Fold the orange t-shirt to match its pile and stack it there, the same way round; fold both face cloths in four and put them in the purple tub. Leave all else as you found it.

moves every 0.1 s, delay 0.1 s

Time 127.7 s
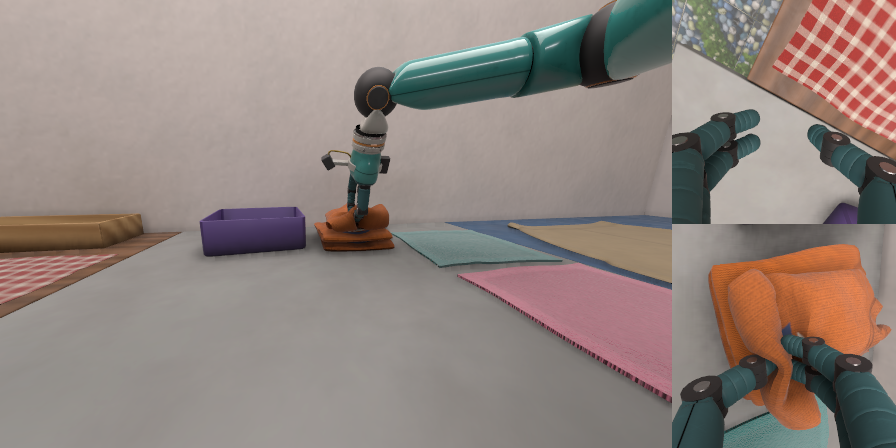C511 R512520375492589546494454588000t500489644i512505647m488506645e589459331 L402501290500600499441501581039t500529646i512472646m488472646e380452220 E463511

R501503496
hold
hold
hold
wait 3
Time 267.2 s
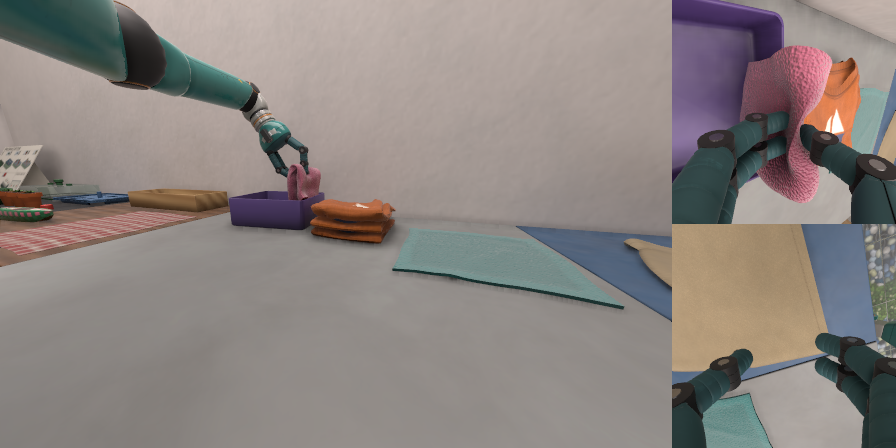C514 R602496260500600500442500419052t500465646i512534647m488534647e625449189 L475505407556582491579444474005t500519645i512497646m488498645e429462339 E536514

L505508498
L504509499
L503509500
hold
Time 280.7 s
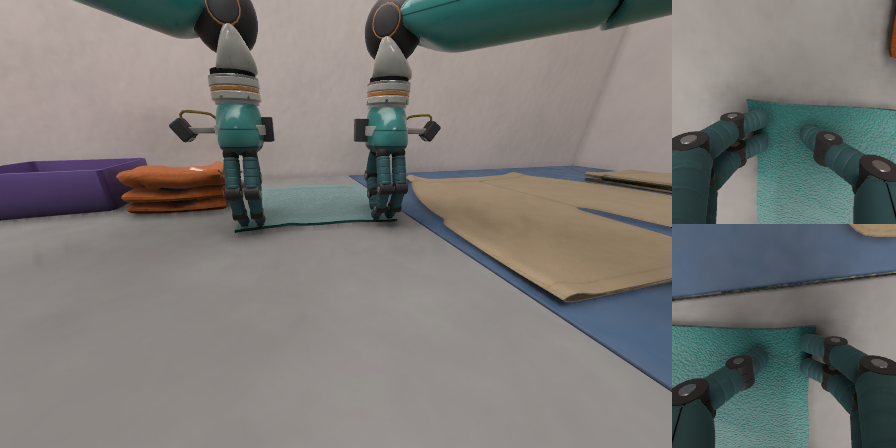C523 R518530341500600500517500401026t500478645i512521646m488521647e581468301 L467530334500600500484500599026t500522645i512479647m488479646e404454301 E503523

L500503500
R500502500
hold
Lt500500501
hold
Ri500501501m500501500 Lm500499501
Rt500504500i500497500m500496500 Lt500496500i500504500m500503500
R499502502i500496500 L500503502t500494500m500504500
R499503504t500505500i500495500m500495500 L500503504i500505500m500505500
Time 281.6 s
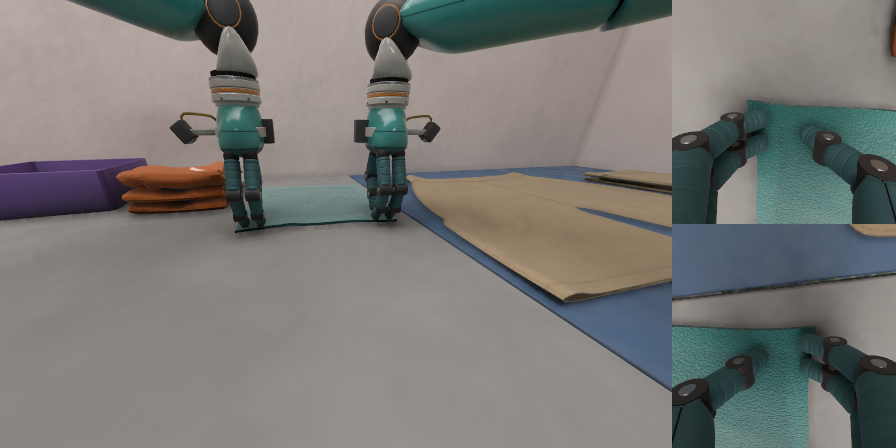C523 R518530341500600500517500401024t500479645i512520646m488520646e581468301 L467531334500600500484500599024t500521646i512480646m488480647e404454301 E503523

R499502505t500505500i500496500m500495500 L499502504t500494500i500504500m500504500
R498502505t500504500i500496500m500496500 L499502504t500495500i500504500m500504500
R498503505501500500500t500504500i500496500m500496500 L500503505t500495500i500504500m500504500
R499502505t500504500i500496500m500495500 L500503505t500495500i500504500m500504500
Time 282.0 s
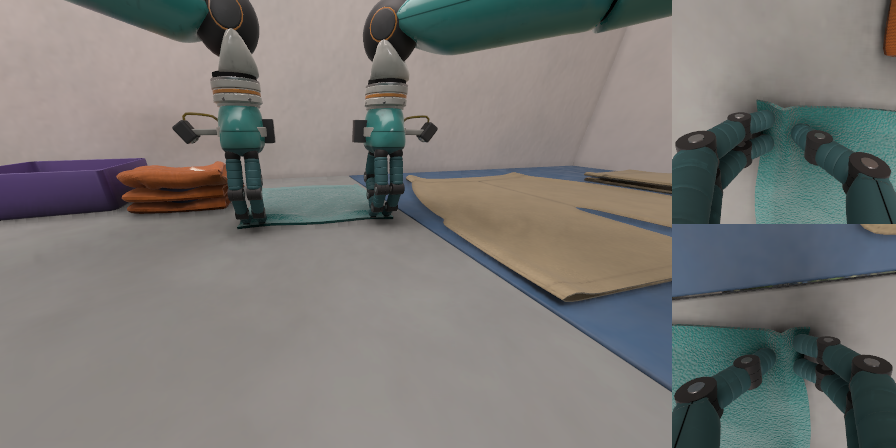C523 R517530342500600500517500401013t500485645i512515646m488515646e580468301 L467531335500600500484500599012t500514646i512485646m488485646e404454301 E503523

R499502505t500504500i500496500 L500503504t500495500i500504500m500504500
R499503505t500504501i500496501m500495500 L500503504t500495500i500505500m500504500
R499503503t500504501i500496501m500495500 L500503503t500495500i500505500m500504500
Rt500504500i500495500m500494499 Lt500495500i500506500m500505500
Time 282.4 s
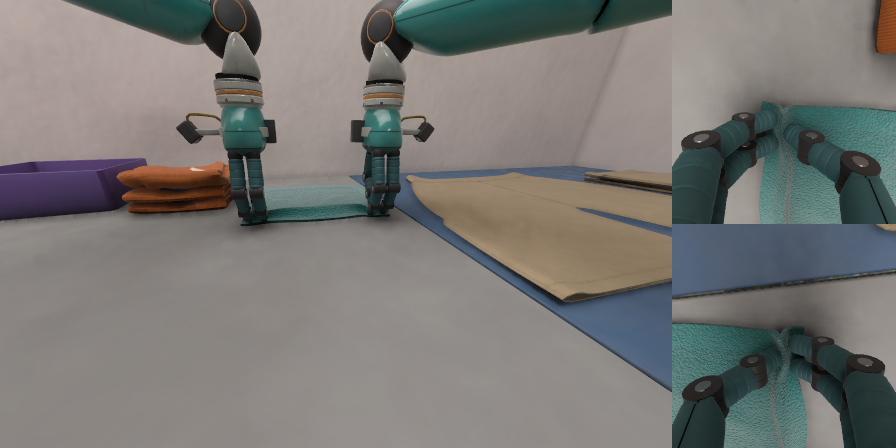C522 R516530344500600500517500401004t500490645i512511646m488512647e579468301 L467531337500600500484500599003t500508645i512487647m488488647e405455302 E503523

Rt500505500i500494500m500494500 L500503501t500500499i500501500m500506500
Rt500501499i500493499m500493499 Lt500500499i500501499m500507499
R500503501t500506498i500494498m500494498 L500503501m500508499
Rt500518491i500485493m500485493 Li500503499m500503499
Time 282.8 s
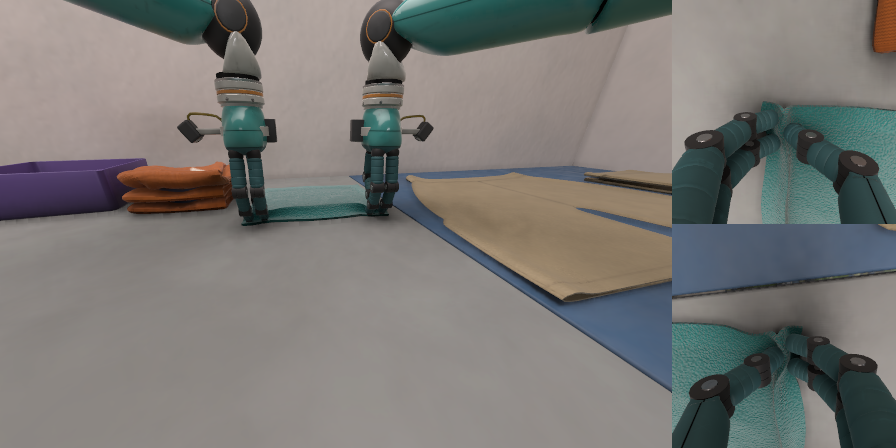C522 R516530345500600501517501401001t500491647i512509648m488510648e578468302 L467531337500600500484500599002t500509646i512488647m488491648e405455302 E503523

Rt500528483i500478488m500478488 Lt500488494i500511496m500510495
Rt500531480i500475486m500475486 Lt500477488i500519492m500518491
Rt500530481m500476487 Lt500471482i500524488m500524487
L499502501m500523487
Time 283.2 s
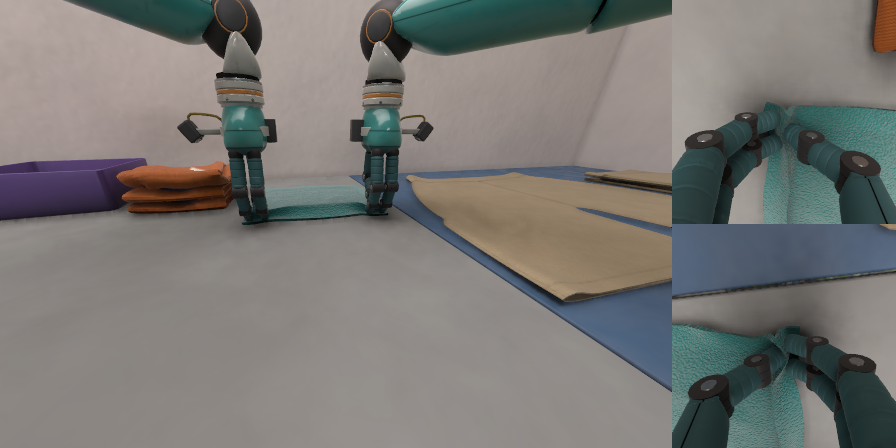C523 R516530345500600501517501401000t500492646i512508647m488508647e578468302 L467531337500600500484500599000t500508645i512490647m488492647e405455302 E503523

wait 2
R501499497 L500498498
R501496494 L501494494
R501493491 L502491492
R502491489499500500500 L502490490
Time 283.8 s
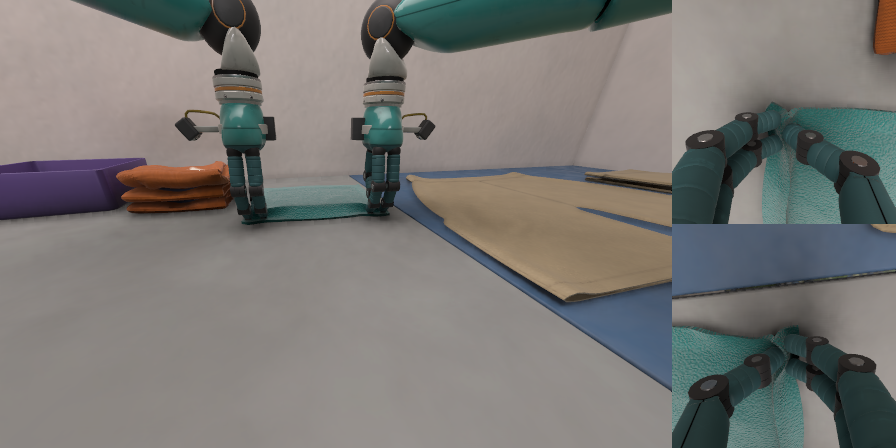C523 R517529343500600500517500401000t500492646i512508647m488508647e579467301 L467530336500600500484500599000t500507645i512490646m488492647e405454301 E503523

R502492488 L502491489500499500500
R502494487 L502492487
R502496484 L502495485
R503497481 L503497482
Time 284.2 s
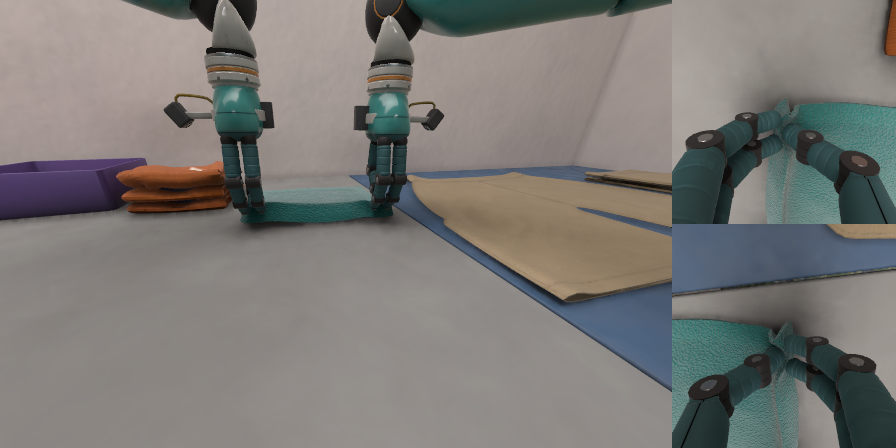C523 R517526338500600500517500401000t500492646i512508647m488508647e583466300 L468526331500600500483500599000t500507645i512490646m488492647e403452300 E503523

R504498479 L503498479
R504499477 L503498477
R504499476 L504499476
R504498475e511495495 L505499475
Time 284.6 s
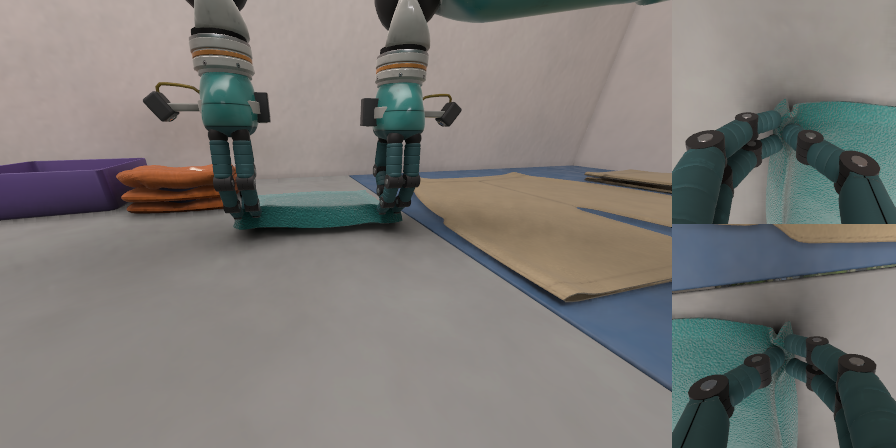C523 R519525329500600500517500401000t500492646i512508647m488508647e588465298 L470524322500600500483500598000t500507645i512490646m488492647e401450299 E503523

R504498473 L505498474
R504498472499500500500 L505498473
R505499469 L505499469e500495500
R506498468 L505498467e502495501
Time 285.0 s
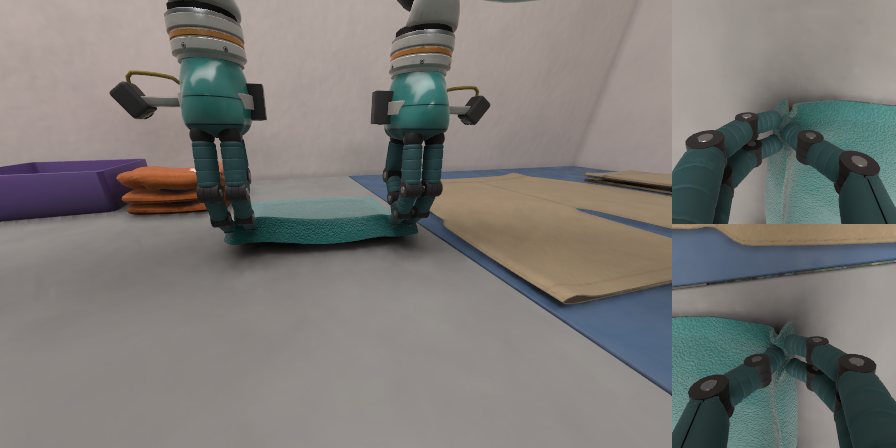C523 R521524317500600500517500401000t500492646i512508647m488508647e593464296 L472524311500600500483500599000t500507645i512490646m488492647e401450298 E503523

R505498468 L506498468e504496502
R505498471 L505498470e505497503
R504497479499500500500e505498497 L504497479e504496501
R502495488498501499500 L502495488498500500500
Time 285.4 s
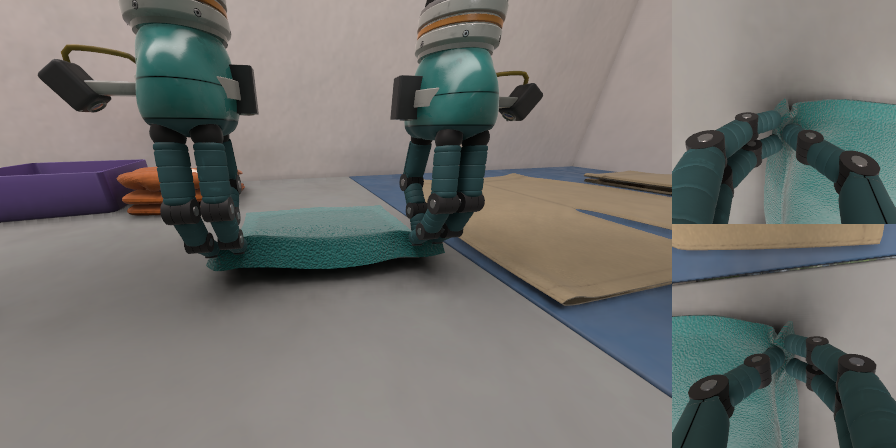C523 R523524304500600500517500401000t500492646i512508647m488508647e598464293 L474524297500600500483500598000t500507645i512490646m488492647e402448299 E503523

R500488498496500499500 L501488497496500499500
R498481505494500499500 L499482504495500499500
R498483509494500499500 L498483508494500499500
R498487510495500499500 L498486510494500499500
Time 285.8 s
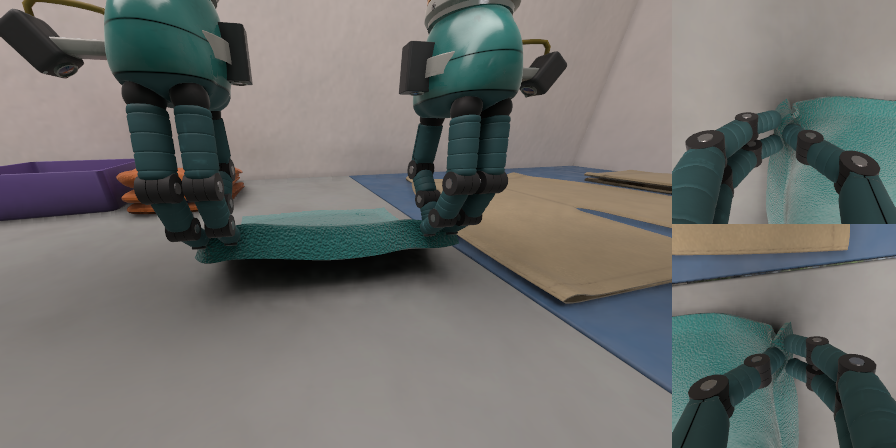C523 R524518301501600495516495401000t500492646i512508647m488508647e598461293 L474518294501600495483505598000t500507645i512490647m488492647e401445298 E503523

R498491512495500499500 L498490512495500499500
R498493514496500499500 L498493513496500499500
R498495514496500500500 L498495514496500499500
R498496514496500500500 L498496514496500500500
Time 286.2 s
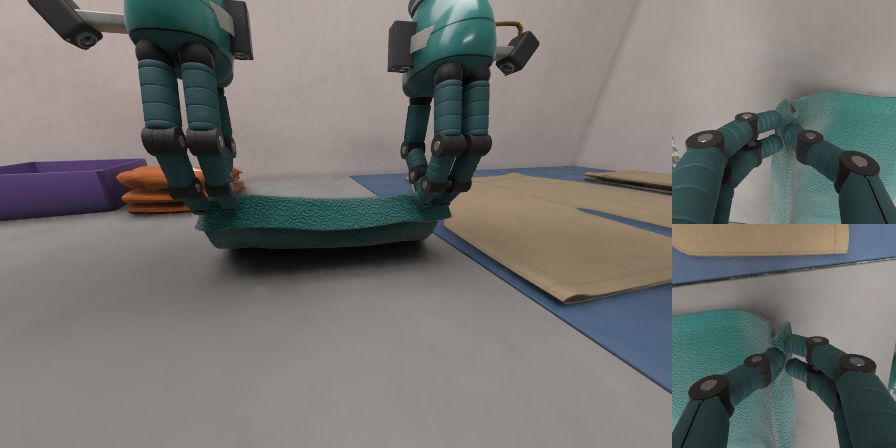C523 R523513306503599487516487402000t500492646i512508647m488508647e594459295 L474513299502599488483512598000t500507645i512490647m488492647e400445296 E503523

R498497514497500499500 L497497514497500500500
R497498514498500499500 L497498513497500499500
R498499512498500500500 L498499512
R498500510498500500500 L498500510498500500500
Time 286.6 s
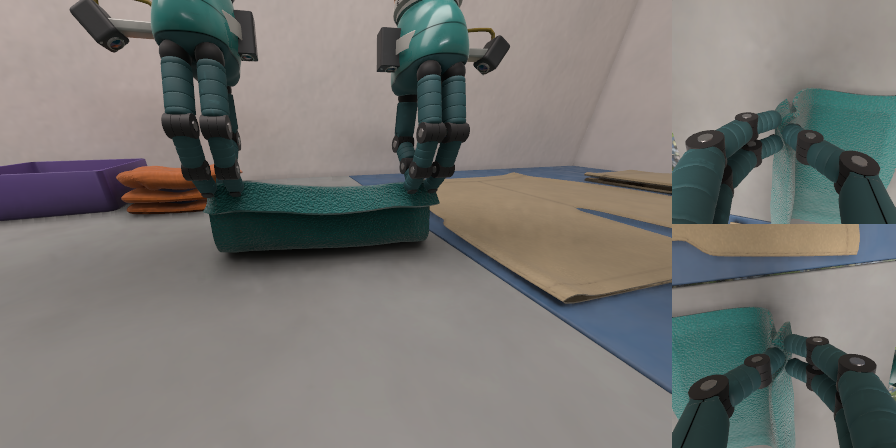C523 R522512312504598482516482403000t500492646i512508647m488508647e590460297 L473512305503598482483518597000t500507645i512490647m488492647e400446297 E503523

R499500506 L499500506
hold
hold
hold
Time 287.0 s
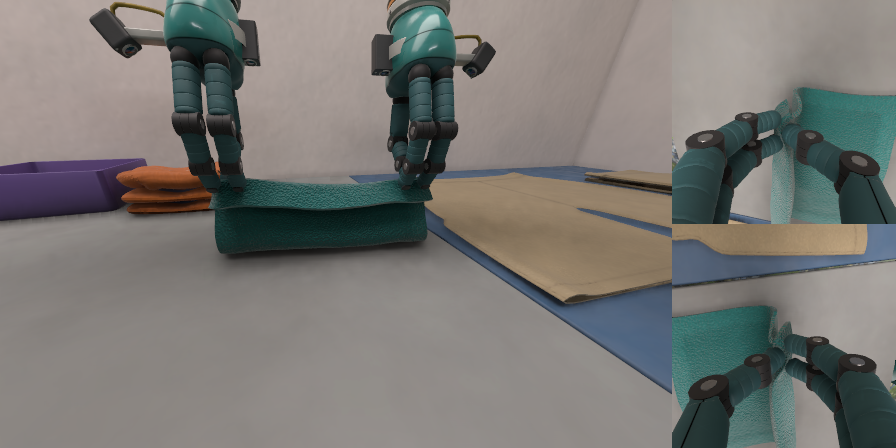C523 R521512315504598480516480403000t500492646i512508647m488508647e589460298 L472512308503598480483520597000t500507645i512490647m488492647e400446297 E503523

hold
R499501506499501500500 L499501505499501500500
R499501511497501499500 L498502510497501499500
R498503514496500499500e489498504 L498504514495501499500
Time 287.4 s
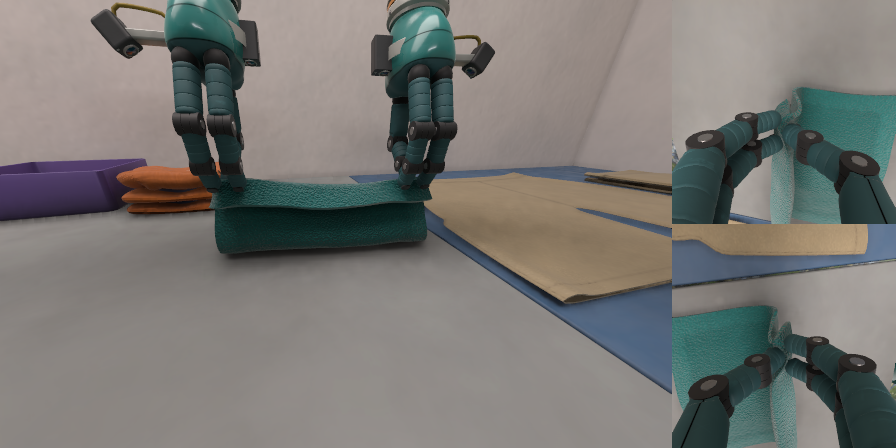C523 R521512316503598480516479403000t500492646i512508647m488508647e588460298 L472512309503598480484520597000t500507645i512490647m488492647e400447297 E503523

R497504517496501499500e486500505 L497505517495501499500
R497506519495501499500e483505506 L497507518495501499500
R497509519494501499500e481507506 L497508518494501499500e508506506
R497512519494501499500 L497511518493501499500
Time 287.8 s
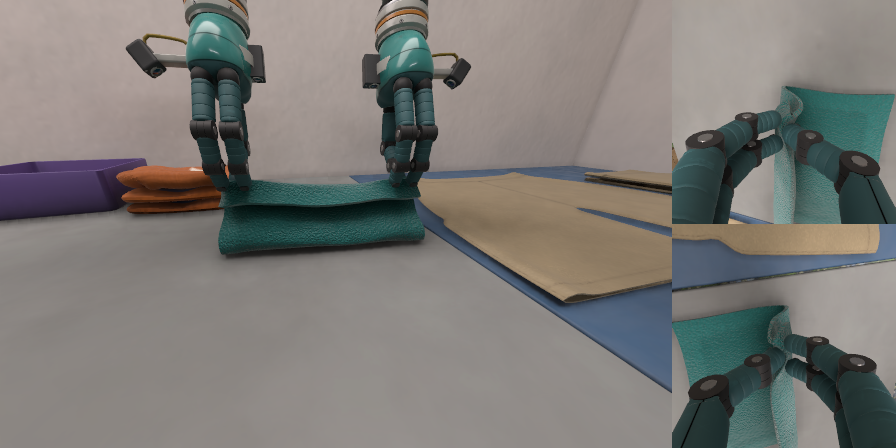C523 R520513323505596472514472405000t500492645i512508647m488508647e582461300 L471514316504596473485528595000t500507645i512490647m488492647e402450299 E503523

R497514519494500499500 L497514518493500499500
R498517517493500499500 L497517516493500499500
R498517514494500499500 L498517514494500499500
R499516511495500499500 L499517511494500499500
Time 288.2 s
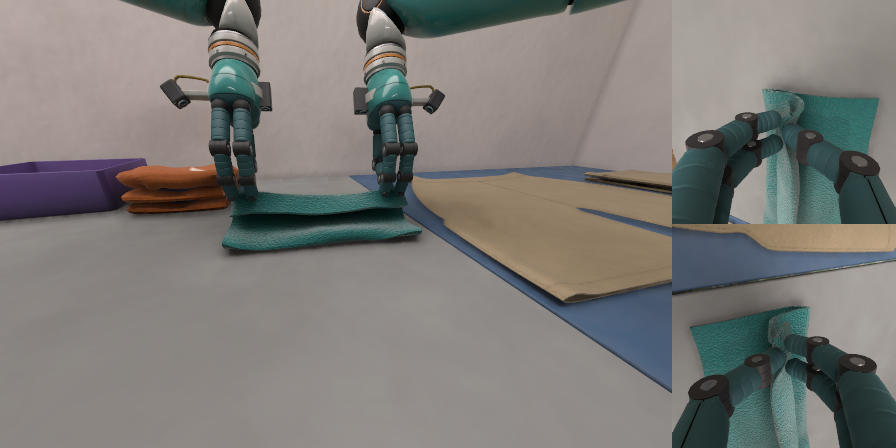C523 R519519331506592462513461409000t500492645i512508647m488508647e572465303 L470519323506592462487538591000t500507645i512490647m488492647e407455303 E503523

R499515509495500499500 L499515509495500499500
R499513507495500499500 L499512507496500499500
R499510505496500499500 L499510504496500499500
R500506502 L500506502
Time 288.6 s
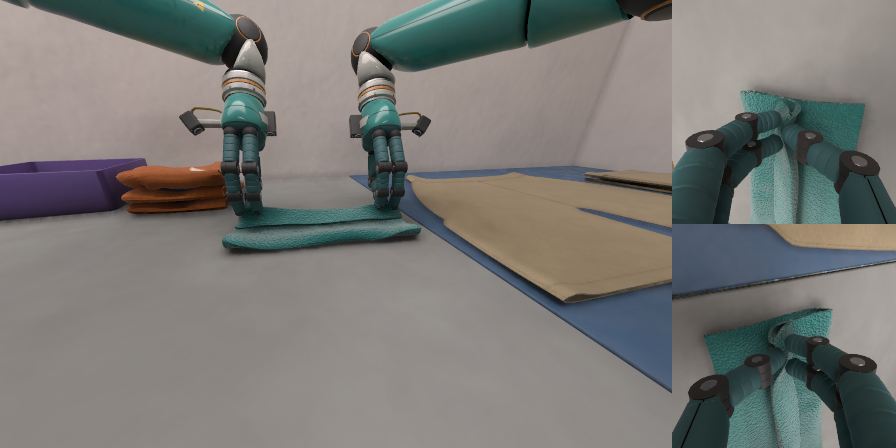C523 R518526335507588454513453412000t500493645i512509648m488508647e562470304 L469526327507589455487546588000t500507645i512490647m488492647e411460305 E503523

hold
hold
hold
R500499500504500501500t500528482i500475486 L500499499504500501500t500473483i500522489m500522488
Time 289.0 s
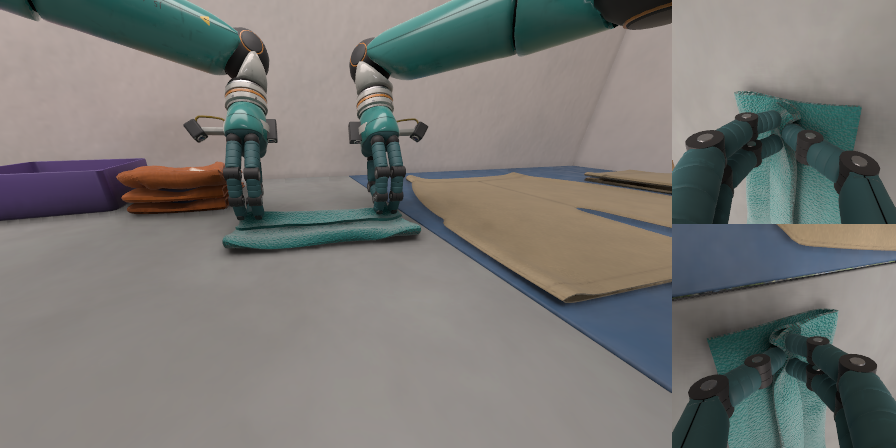C523 R518527335507588453513452413000t500493645i512509648m488508647e560471304 L469527328507588453487548587000t500507645i512490647m488492647e412462305 E503523

R500498499508500501500t500517490i500486492m500487492 L500497499508500502500t500485490i500512493m500512493
R500497498509500502500t500492498i500508498m500509498 L500496499509500502500t500509499i500492499m500490499
R499497498509500502500t500474500i500522499m500522499 L500497499509500501500t500526501i500478500m500477500
R500497499509500502500t500471501i500526500m500526500e519492498 L500498499509500501500t500529501i500475501m500473500
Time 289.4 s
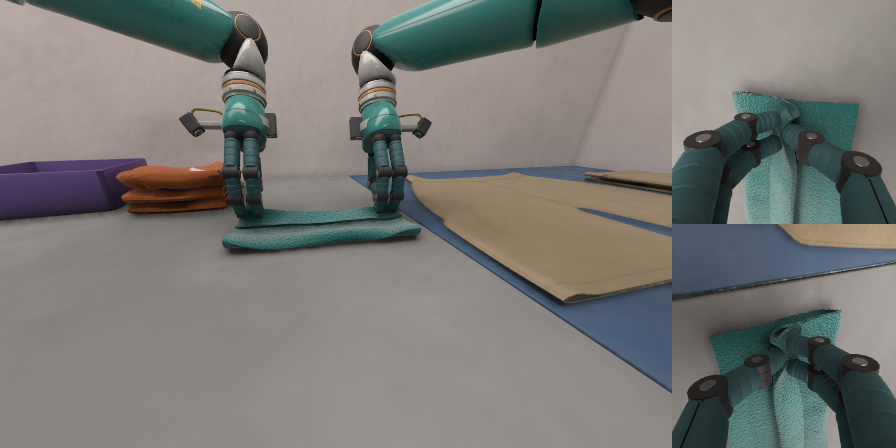C523 R518527335506592461513461409000t500492644i512510646m488510646e567469303 L469526328505592461487539591002t500508644i512489645m488491646e409459304 E503523

R500498499509500502500i500519501m500519501 L500497499509500502500t500520501i500483501m500481501
R500497499509500502500t500492500 L500497499509500502500t500508500m500492500
R500498499510500502500m500503500 L500498499510500501500t500501500i500498500
R500498499510500501500 L500499499510500501500
